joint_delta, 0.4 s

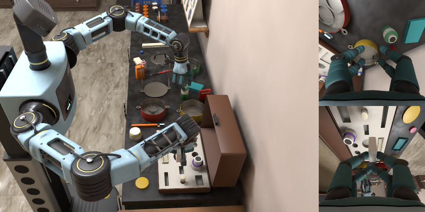R joints 101 47 -104 90 119 -68 -144, 519 -145 179, -2 43 -90, -100 -1 2, 10, tips 19 -11 131, 19 15 130, -19 5 128, -19 -6 127. L joints 103 46 -113 79 -77 69 83, 578 269 134, 12 -10 -99, 60 80 -1, 31, tips 18 24 131, 19 -24 131, -19 -24 131, -19 24 131. Torso joints 710. Base. Camera 422 -835 1013, 3 74 -68, 100 -4 0

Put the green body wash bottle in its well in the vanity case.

R500500500500500500500490t500515493i500474486m500485492r500514492 L463517502419502474476501t500500500i500500500m500501500r500500500 B500500500
